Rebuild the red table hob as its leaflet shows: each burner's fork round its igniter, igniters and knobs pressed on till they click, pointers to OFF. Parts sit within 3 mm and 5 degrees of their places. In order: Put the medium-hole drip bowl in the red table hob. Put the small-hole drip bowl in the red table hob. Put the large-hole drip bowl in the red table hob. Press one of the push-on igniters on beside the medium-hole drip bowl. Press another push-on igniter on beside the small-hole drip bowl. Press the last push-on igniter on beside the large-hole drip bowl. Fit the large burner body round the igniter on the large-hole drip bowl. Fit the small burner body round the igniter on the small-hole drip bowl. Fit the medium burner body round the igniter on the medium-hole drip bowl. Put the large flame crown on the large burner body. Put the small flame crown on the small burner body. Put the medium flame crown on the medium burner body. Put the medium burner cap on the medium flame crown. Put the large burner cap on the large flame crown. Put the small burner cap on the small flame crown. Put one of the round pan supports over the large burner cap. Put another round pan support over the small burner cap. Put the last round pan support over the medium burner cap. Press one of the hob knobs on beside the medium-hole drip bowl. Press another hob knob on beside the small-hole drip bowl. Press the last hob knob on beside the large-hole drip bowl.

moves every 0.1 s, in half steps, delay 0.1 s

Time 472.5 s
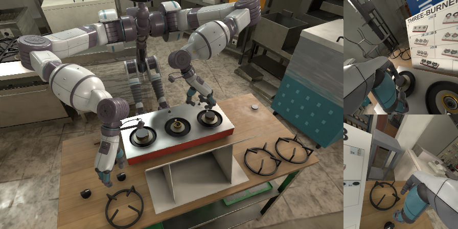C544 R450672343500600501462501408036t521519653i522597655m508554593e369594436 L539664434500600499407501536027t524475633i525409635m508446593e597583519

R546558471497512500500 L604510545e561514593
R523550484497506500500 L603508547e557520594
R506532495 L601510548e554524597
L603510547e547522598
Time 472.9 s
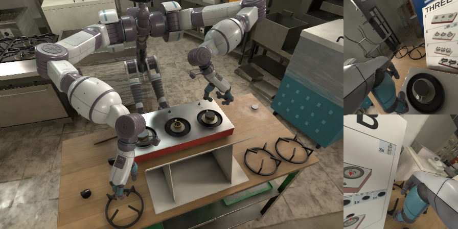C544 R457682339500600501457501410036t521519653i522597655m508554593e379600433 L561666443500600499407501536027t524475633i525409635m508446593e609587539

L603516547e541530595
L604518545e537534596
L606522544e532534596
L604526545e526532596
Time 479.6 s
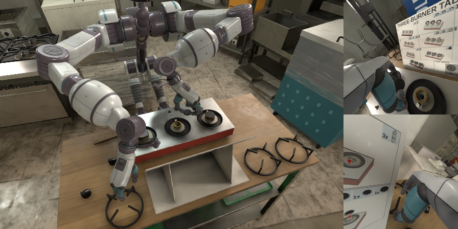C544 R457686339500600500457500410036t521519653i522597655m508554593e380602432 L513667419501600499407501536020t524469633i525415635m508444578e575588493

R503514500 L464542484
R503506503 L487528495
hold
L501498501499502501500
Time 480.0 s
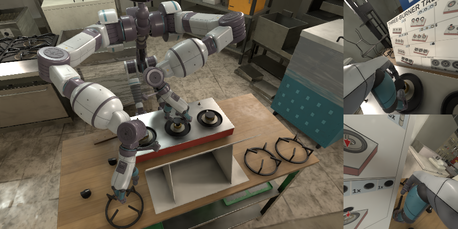C544 R457689339500600500457500410036t521519653i522597655m508554593e380603432 L505674416501600499407501535020t524469633i525415635m508444578e571592489

L500498500
hold
Lt501493497
L501504499
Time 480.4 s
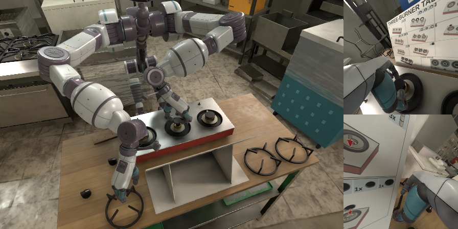C544 R457689339500600500457500410036t521519653i522597655m508554593e380603432 L505674416500600499407501536020t524469633i525415635m508444578e571592489

L501508499
L501512499
L501512499
L500514500e493500495
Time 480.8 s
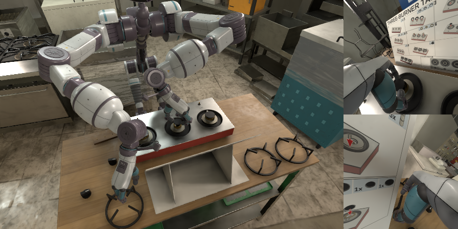C544 R457689339500600500457500410036t521519653i522597655m508554593e380603432 L506676416500600499407501536019t524469633i525415635m508444578e571594489

L500516500
L500510500
hold
hold
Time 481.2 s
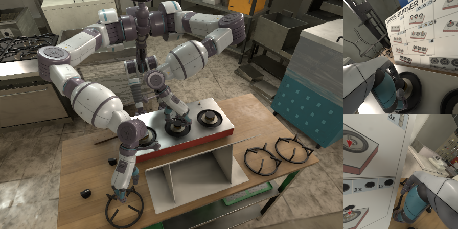C544 R457689339500600500457500410036t521519653i522597655m508554593e380603432 L505677416500600499407501536019t524468631i525414635m508444578e571594489

hold
Rt500504500i500496500 Lt501497500i501504499
Rt500506500i500495500 L501504499t500500501i500501500
Ri500495500 L501502499t500501500i500500499
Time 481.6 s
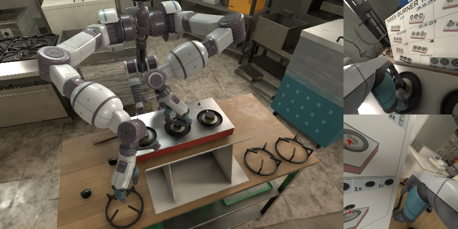C544 R457689339500600500457500410031t521522653i522594655m508554593e380603432 L505677416500600499407501536019t524468632i525413636m508444578e571594489

Rt500505500i500494500 L501500499i500500499
Rt500504500i501494500 L500498500t500502500i500500499
Rt500504500i501494500 L500496500t500502500i500499500
Rt500504499i500494499 L500494500t500504500i499497500
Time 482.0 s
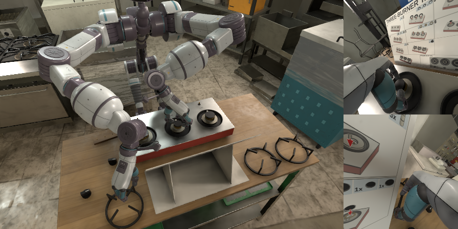C544 R457689339500600500457500410026t521526654i522590655m508554593e380603432 L506677415500600499407501536022t524470632i525412635m508444578e571593489

Rt501515497i502484497m500500497 L500490500m500501503
Rt502525493i504475493m500499496 L500476500t500502501i500498500m500502508
Rt502528492i504472492m500500496 L501462501t500501501m500502509
Rt502529492i504471491m500500496 L500462500t500501501m500501509
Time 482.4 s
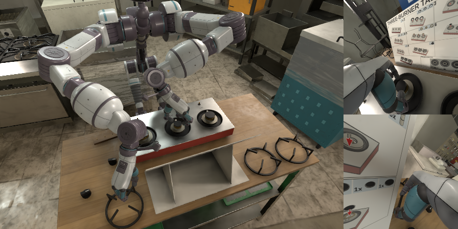C544 R457689339500600500457500410023t522528653i522588655m508554589e380603432 L506672415500600498407501536025t524473632i525409635m508446586e571591490

Rm500500496 L499472501m500500506
Rm500500496 L500486500m500499504
Rt503529492i505472492m500500496 L500494500m500499502
hold
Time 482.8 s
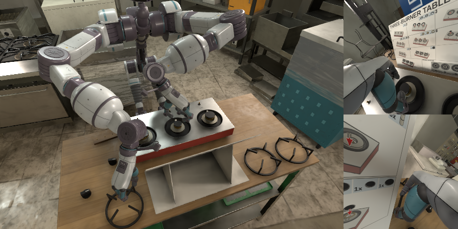C544 R457689339500600500457500410023t521527653i522588655m509554584e380603432 L506668416500600499407501536026t524474633i525409635m508446592e571590490

Rm500500496 Lm500500501
hold
Lt501503505i499496506
Rm500502498 Lt501512515i497484516
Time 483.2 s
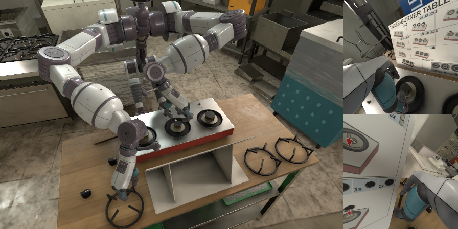C544 R457689339500600500457500410023t522528653i523588655m509554580e380603432 L506668416500600499407501536028t524475634i524408637m508446593e571590490

Lt500525519i497471517
Lt498532513i499473510
Lt499525504i500481501
Lt498512500
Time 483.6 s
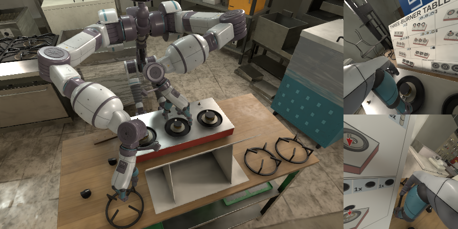C544 R457689339500600500457500410024t522528653i523588655m509556579e380603432 L506668416500600499407501536078t523508653i522374654m508446593e571590490

Lt498506499
hold
Li500499500
hold
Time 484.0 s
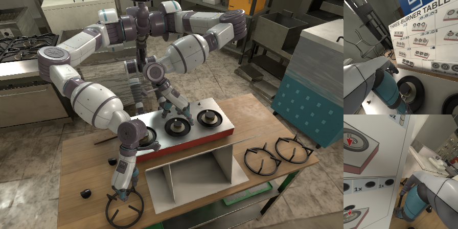C544 R457689339500600500457500410024t522528653i523588655m509556579e380603432 L506668416500600499407501536085t521514652i521370653m508446593e571590490

hold
R499480501 L522492507500502500500t500493502i500502501e514488515
R498458507 L547486516500506500500t500490502i500505502e538482535
R492438529 L575482526500516500500t500488501i500508502e567484561
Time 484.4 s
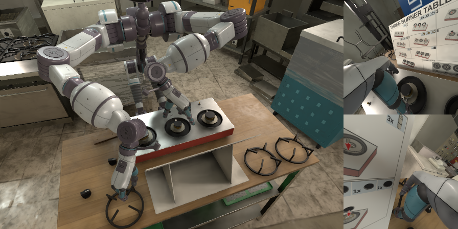C544 R457686340500600501457501410024t521528653i524588655m509556579e379601432 L510667417501600499408501538079t522508653i522372653m508446593e575588494

R484426553t504528493 L595486532500528500500t500489500i500510501e587490583
R474430578 L606490533500534500500t500491500i500509500e597498599
R472438591 L608492528501538501500t500491500i500507499e599508610
R471450598 L607496521501540501500t500490500i500507499e593512616
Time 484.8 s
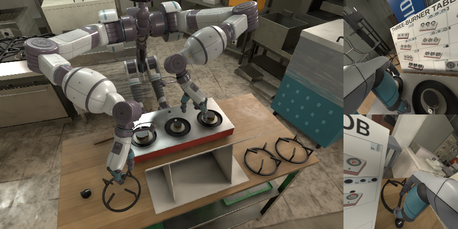C544 R452672354501600500457500410024t522528653i524588655m509556579e366593437 L531665423501600499419501559059t522495654i522386655m508446593e594587513

R471458601 L608498514499544501500t500489500i500509500e584520618
R473462604 L610500502499548501500t500490500i500510500e573526615
R477464605 L609500492501552501500t500498500i500511500e564528610
R484466607 L607504475501554501500t500498500i500504500e547530590
